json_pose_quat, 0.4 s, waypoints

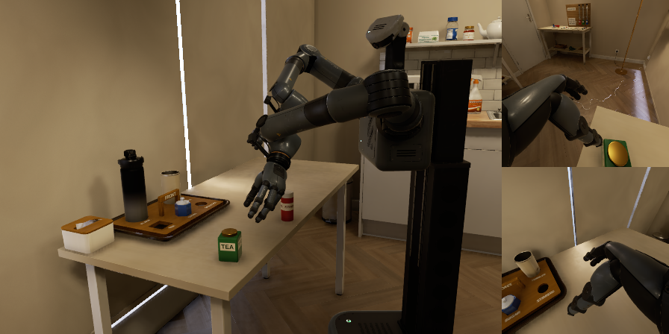R 510 -113 998, 57 12 -82, 20 -98 -1, 92, tips 17 -7 123, 29 101 125, 6 101 125, -13 40 67. L 508 368 916, 55 14 -83, 24 -97 0, 87, tips 16 5 123, 28 -99 125, 6 -98 124, -13 -40 67. Base. Camera 465 1370 1269, 4 -97 -24, -100 -4 -3
{"right": {"position": [0.510, -0.113, 0.998], "rotation": [0.033, -0.948, -0.094, -0.302], "gripper": 0.092, "thumb": [0.017, -0.007, 0.123], "index": [0.029, 0.101, 0.125], "middle": [0.006, 0.101, 0.125], "ring": [-0.013, 0.040, 0.067]}, "left": {"position": [0.508, 0.368, 0.916], "rotation": [0.037, -0.949, -0.116, -0.292], "gripper": 0.087, "thumb": [0.016, 0.005, 0.123], "index": [0.028, -0.099, 0.125], "middle": [0.006, -0.098, 0.124], "ring": [-0.013, -0.040, 0.067]}, "base": [0.000, 0.000, 0.000]}

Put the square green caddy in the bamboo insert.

{"right": {"index": [0.028, 0.101, 0.125], "ring": [-0.013, 0.041, 0.066]}, "left": {"position": [0.554, 0.317, 0.878], "rotation": [-0.026, -0.957, 0.079, -0.279], "gripper": 0.089, "thumb": [0.016, 0.006, 0.123], "middle": [0.006, -0.099, 0.124], "ring": [-0.013, -0.040, 0.066]}}
